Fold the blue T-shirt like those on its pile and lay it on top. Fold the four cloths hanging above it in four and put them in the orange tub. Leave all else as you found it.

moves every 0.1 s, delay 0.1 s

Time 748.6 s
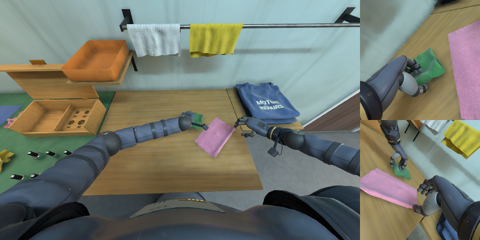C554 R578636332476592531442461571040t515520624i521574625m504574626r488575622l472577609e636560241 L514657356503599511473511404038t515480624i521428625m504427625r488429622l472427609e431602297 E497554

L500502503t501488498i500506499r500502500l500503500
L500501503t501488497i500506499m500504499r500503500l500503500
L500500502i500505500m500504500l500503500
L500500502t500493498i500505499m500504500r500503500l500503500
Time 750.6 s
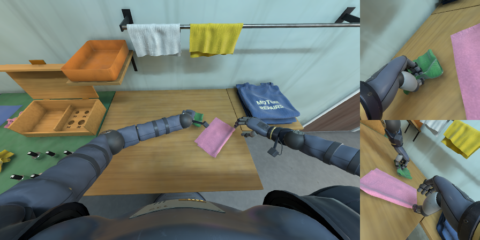C554 R578636332476592531442461571040t515520624i521574625m504574626r488575622l472577609e636560241 L515658360503599511473511404001t517458622i521442625m504441624r488444622l472443609e434601298 E497554

Lm500503499
Lt500492497i499508498m500504499r500501499l500501500
Lr500502499
Lt500491497
Li500508497m500504499l500501500
Lr500501500
Lt500490496i500509497l500501500
Lr500501500
L499501501
L499495502503500499500
L499488502506500498500m500504499r500501500l500501500
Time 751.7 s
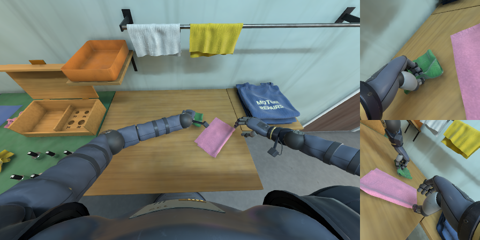C554 R578636332476592531442461571040t515520624i521574625m504574626r488575622l472577609e636560241 L515658360503599511473511404001t517458622i521443625m504442625r488447621l472445609e434601298 E497554

L499479501509499498500
L498472501511499497500t500489496
L494470500511499497500m500504498e485497499
L489471498510498498500i499510497e482496499
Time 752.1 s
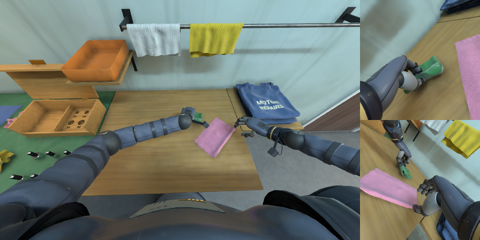C554 R578636331476592531442461571040t515520624i521574625m504574626r488575622l472577609e636560241 L515649361506597523475524406000t517458622i522442625m504443625r488447621l472446609e430601297 E497554

L483473497509498498500r500501500
L479476497507498498500
L478478497506498498500l500501500
L477478497505498499500
